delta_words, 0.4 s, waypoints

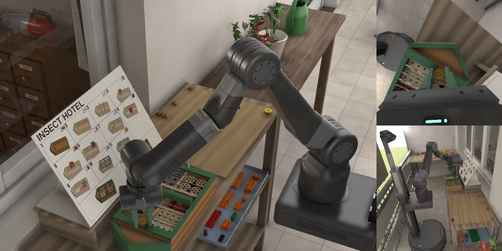R -128 1055 1033, 0 100 -1, -98 0 -18, 27. Base. Camera 1995, 0 58 82, 100 0 0

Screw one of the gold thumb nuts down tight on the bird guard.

R left 1 up 1 cw 48 close 8 B500499500
